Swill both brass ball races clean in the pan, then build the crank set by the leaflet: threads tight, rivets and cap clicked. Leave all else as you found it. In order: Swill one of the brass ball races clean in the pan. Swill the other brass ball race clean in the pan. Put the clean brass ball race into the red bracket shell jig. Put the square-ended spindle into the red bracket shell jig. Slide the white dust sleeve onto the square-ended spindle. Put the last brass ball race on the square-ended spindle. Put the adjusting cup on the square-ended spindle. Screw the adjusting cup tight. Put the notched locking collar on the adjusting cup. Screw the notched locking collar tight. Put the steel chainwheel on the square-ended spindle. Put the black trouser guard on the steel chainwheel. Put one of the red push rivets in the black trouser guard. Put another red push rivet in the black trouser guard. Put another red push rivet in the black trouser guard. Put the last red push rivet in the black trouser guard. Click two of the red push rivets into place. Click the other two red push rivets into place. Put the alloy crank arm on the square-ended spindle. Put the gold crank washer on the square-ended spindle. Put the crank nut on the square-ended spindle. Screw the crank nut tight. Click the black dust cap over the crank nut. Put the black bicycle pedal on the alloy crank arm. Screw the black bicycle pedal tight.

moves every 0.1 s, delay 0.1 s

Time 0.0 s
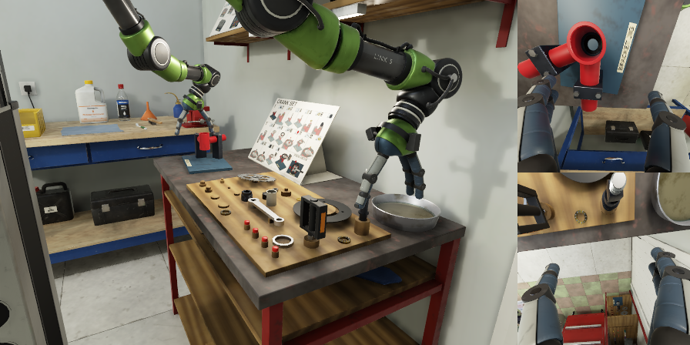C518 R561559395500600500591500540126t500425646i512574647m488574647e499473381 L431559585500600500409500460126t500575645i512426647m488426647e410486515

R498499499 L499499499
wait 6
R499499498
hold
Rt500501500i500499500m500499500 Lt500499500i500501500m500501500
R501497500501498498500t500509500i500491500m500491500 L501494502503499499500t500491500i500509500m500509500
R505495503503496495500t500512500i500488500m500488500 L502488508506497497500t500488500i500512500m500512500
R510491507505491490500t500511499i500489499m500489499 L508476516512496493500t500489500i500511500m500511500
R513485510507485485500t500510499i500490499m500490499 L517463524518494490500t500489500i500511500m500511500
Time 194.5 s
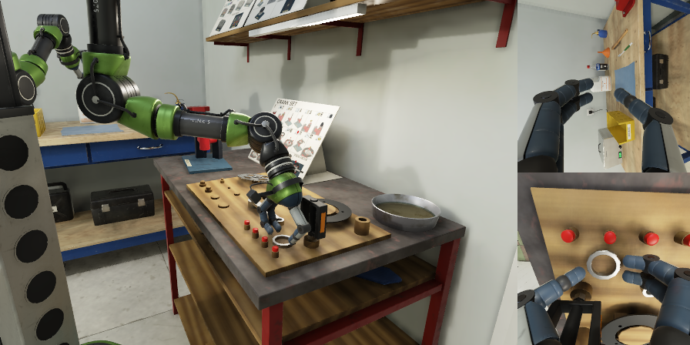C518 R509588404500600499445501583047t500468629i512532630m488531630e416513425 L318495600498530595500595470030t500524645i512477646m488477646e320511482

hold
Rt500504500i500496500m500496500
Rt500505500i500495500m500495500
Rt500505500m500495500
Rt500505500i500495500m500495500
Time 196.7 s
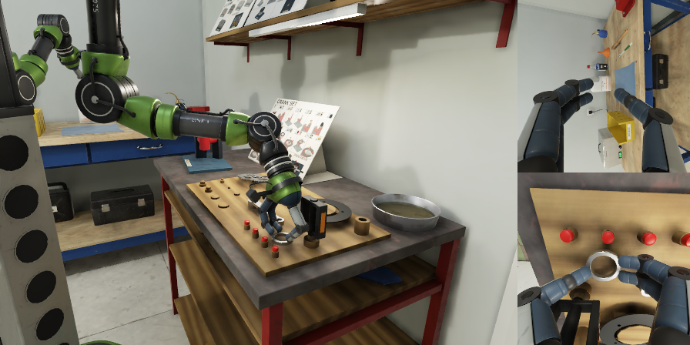C518 R508585405501600499445501584034t500475629i512526631m488526631e413513424 L318495600498530595500595470030t500524645i512477646m488477646e320511482

R467467543500506500500
R462469550501507501500
R461471553501507501500
R461474555501507501500
R462475556501505501500
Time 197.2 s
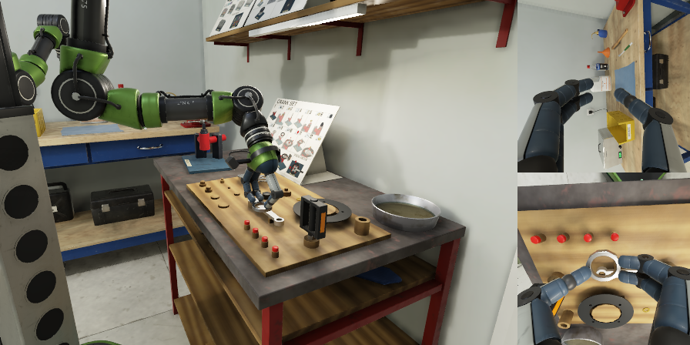C518 R495572424501600499453501588034t500475629i512526631m488526631e403511417 L318495600498530595500595470030t500524645i512477646m488477646e320511482

R462477558500501501500
R463477558500495501500
R466480556501487501500
R469482553501481502500
R472484549501477502500
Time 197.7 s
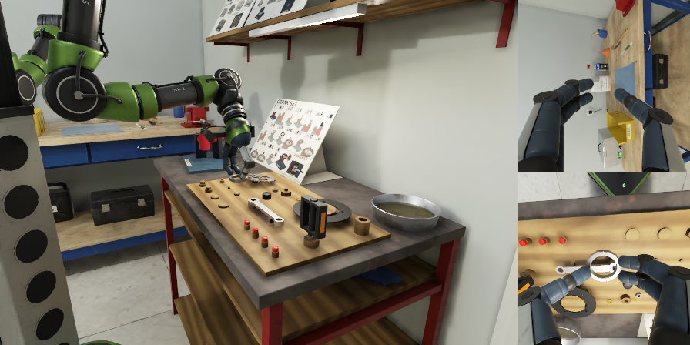C518 R481563447501600498448502586034t500475629i512526631m488526631e407510406 L318495600498530595500595470030t500524645i512477646m488477646e320511482

R474485546501475502500
R476486544501474501500
R477486544501474501500
R478486544500474501500
R478486545500475501500
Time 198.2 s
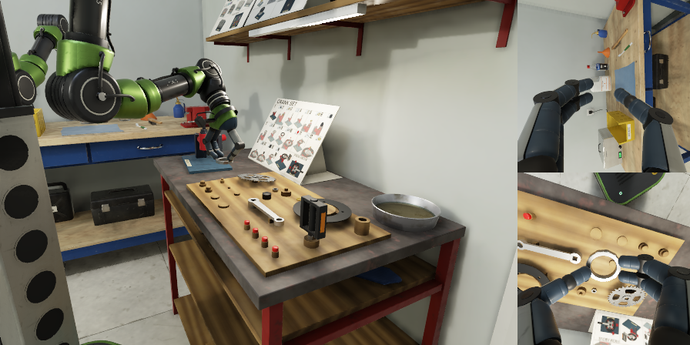C518 R471557466500600498422501563034t500475629i512526631m488526631e415511404 L318495600498530595500595470030t500524645i512477646m488477646e320511482

R479487545500475501500
R480487545501475501500
R480488545501475501500
R480488545501475501500
R481488545500475500500
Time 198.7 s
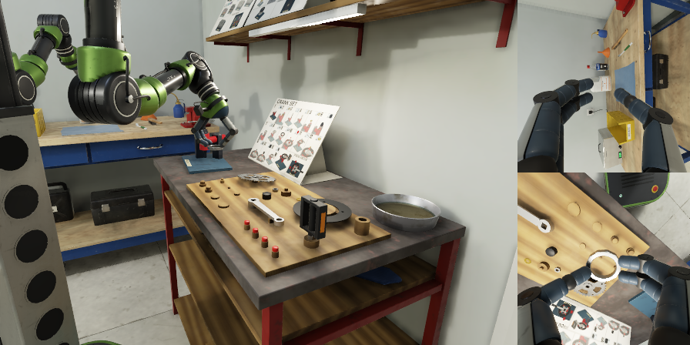C518 R463552485500600498405501532034t500475629i512526631m488526631e422513412 L318495600498530595500595470030t500524645i512477646m488477646e320511482

R482487545500475500500
R483488545500475500500
R483488546500475501500
R483488546501475501500
R484488546501474501500
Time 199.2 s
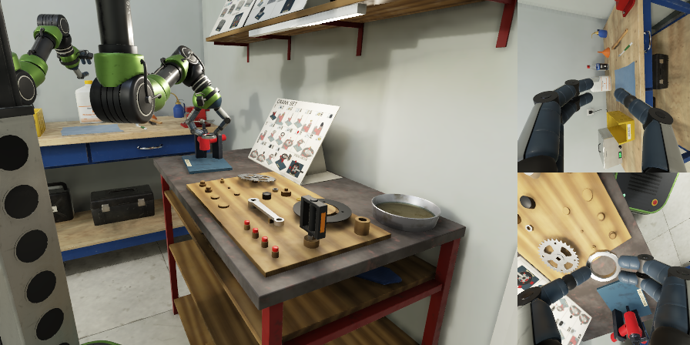C518 R456548504501600497400501497034t500475629i512526631m488526631e425514424 L318495600498530595500595470030t500524645i512477646m488477646e320511482

R484489546501474500500
R485489546500475500500
R486489547500475500500
R486490547501475500500
R487490548501475500500
